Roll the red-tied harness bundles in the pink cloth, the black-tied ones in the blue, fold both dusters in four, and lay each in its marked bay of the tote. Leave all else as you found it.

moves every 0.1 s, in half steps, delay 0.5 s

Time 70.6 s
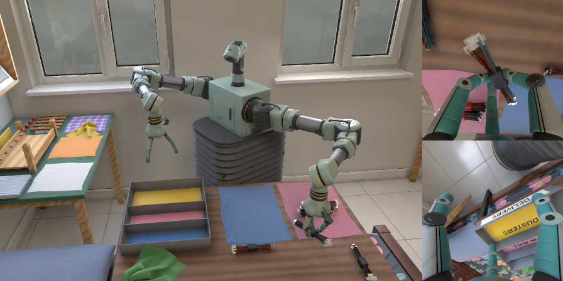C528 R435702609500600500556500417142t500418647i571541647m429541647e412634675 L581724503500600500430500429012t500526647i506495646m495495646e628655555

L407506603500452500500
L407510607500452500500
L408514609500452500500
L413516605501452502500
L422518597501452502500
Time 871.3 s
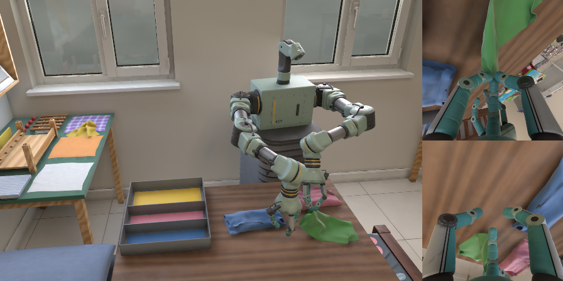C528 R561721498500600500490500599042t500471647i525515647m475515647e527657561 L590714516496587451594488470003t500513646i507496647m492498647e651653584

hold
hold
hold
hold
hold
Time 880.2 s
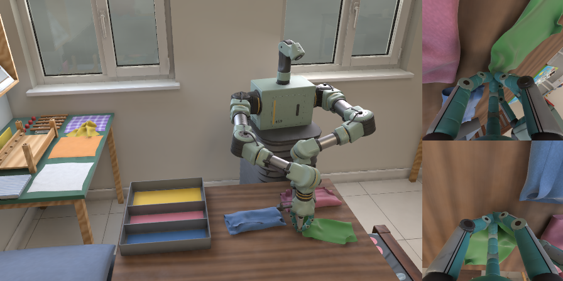C528 R581734513500600500532500595000t500496647i507503648m491506647e529666561 L587729533496585447585475453003t500513646i507496647m492498647e653657584

R511462495500482500500 L502470496501504497500
R513462494500482500500 L501470497
R513464494500484500500 L501470497499504498500
R509468496500486500500 L502472499
R508474497500488500500 L502476499
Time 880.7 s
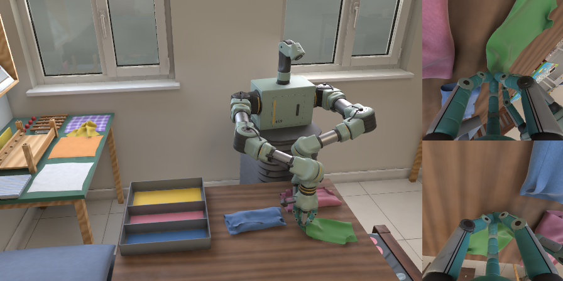C528 R582728512500600500524500597000t500496647i507503648m491506647e531661560 L587725532497584447583473451003t500513646i507496647m492498647e653654584

R504482500 L503484501500502500500
R504490502 L501490502
hold
hold
hold
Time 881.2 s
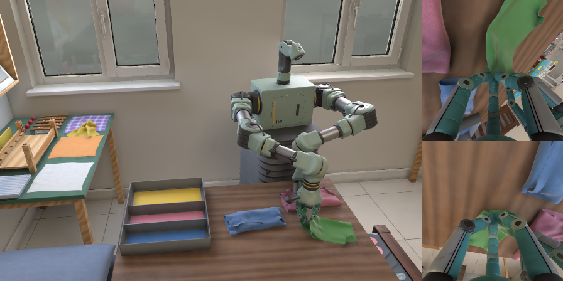C528 R585721510500600500513500599000t500496647i507503648m491506647e534657561 L587720531496585447582472450003t500513646i507496647m492498647e653650585

R500502504498502501500 L500504504
R501508509498506501500 L501510509497500499500
R501518513498510501500 L501520513496500500500
R504524517500514500500 L502526515494500502500
R505528518500516500500 L502530515492498503500e506524498
R505530518500516500500 L504532517493498504500e506524498
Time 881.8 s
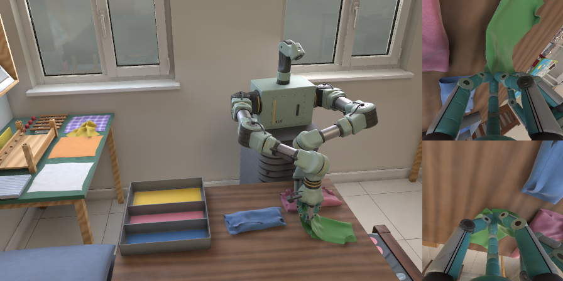C528 R585721510500600500512500599000t500496647i507503648m491506647e535657561 L587720531496585447581472449003t500513646i507496647m492498647e653650585

R505532518500518500500 L504530517
R506534517500518500500 L502528515497500502500
R508534516500520500500 L501524513
R510532515500520500500 L502524511
R509526513500516500500 L502520511
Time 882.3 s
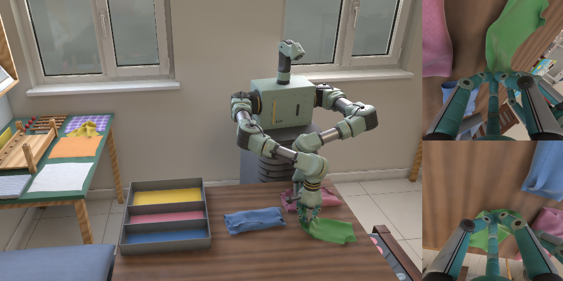C528 R585725513500600500520500598000t500496647i507503648m491506647e534660560 L587725533496583444582471450003t500513646i507496647m492498647e654653585

R508520512500514500500 L503514508
R505510508
hold
hold
hold
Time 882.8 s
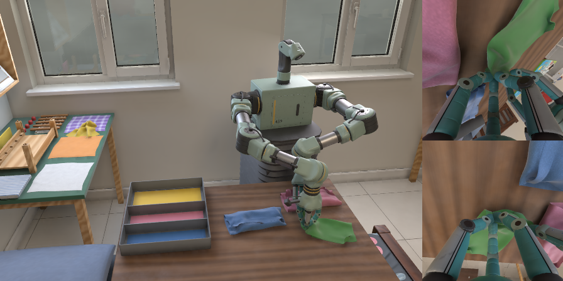C528 R587732515500600500532500595000t500496647i507503648m491506647e533664560 L588730535495582443582471451003t500513646i507496647m492498647e655657584

R497492502500498500500 L498494501
R492486498500496500500 L494492499
R482480495500492500500 L488488496
R476478492500490500500 L482488495
R470480491500490500500 L478488495
R470486491500490500500 L478492495
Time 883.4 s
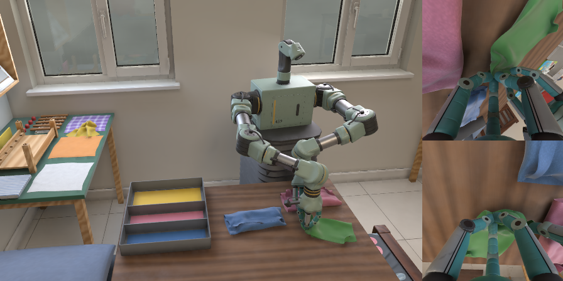C528 R587734516500600500535500593000t500496647i507503648m491506647e533665560 L588731536495582443582471451003t500513646i507496647m492498647e655657584

R470494491500490500500 L478496495
R469502492500492500500 L476502496
R469510492498492501500 L476508496
R469518492 L477512498
R474520493498494501500 L480514499
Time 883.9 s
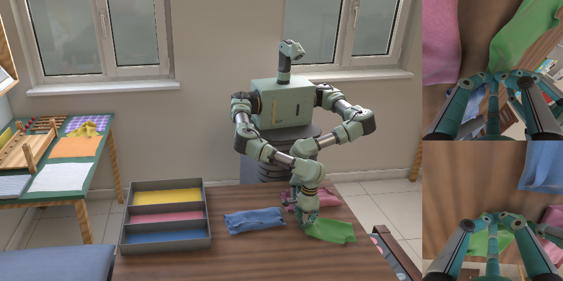C528 R583731514500600500530500595000t500496647i507503648m491506647e530663560 L584730534495582443582471451003t500513646i507496647m492498647e652657584

R478518495500496500500 L486512500
R487510499 L491508501
R494504502
R499500503
hold
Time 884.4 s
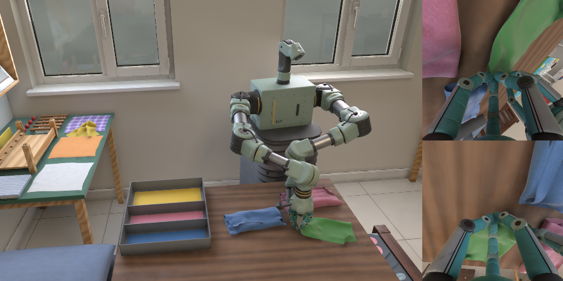C528 R577733512500600500526500597000t500496647i507503648m491506647e527664561 L580731533495582443582471451003t500513646i507496647m492498647e647659583

hold
Rt500521485i470484476m528483478 Lt500489494i486508490m515506491
Rt500506493i485493488m515491489 L499496503t500497497i496502495m504500496
Rt500489498i504504497m497501498 Lt500506499i508495498m493493499
R501496502t500486500i512509499m491506500 Lt500509500i512493499m489491500
Rt500483501i514510501m489507501 Lt500510501i513492501m488490501
Ri511507502 Lt500505501i508495501m492495501
Rt500495501i504502501m496502501 Li503498501m497498501
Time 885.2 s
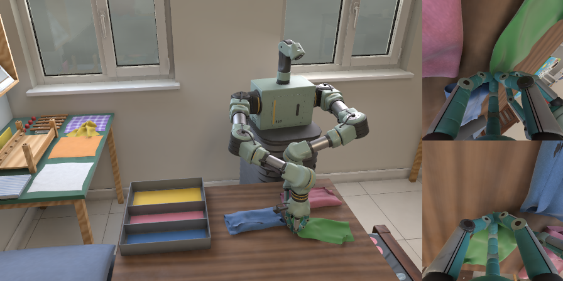C528 R575735511500600500525500597000t500496647i507503648m491506647e526665561 L579733533495582443582471451003t500513646i507496647m492498647e646660583

hold
Rt500501500m501500500
R499496503 L499498503
R498496501
L498498504
